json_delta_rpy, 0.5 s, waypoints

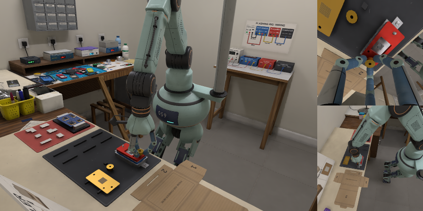R 451 157 53, 0 0 -100, -99 -13 0, 20, tips 0 -18 146, 15 9 146, -16 9 146. Base. Camera 929 559 514, -75 -52 -41, -59 80 6

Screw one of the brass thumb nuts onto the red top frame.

{"arm": {"position": {"x": -0.1, "y": 0.0, "z": -2.4}, "rotation": {"roll": 0.0, "pitch": 0.0, "yaw": -13.1}, "grip": 0.04, "thumb": {"thumb_x": 0.0, "thumb_y": 7.6, "thumb_z": -3.6}, "index": {"index_x": -9.6, "index_y": -4.3, "index_z": -4.6}, "middle": {"middle_x": 9.4, "middle_y": -6.3, "middle_z": -4.9}}, "base": {"forward": -0.1, "left": -0.2, "turn_left": 0.0}}
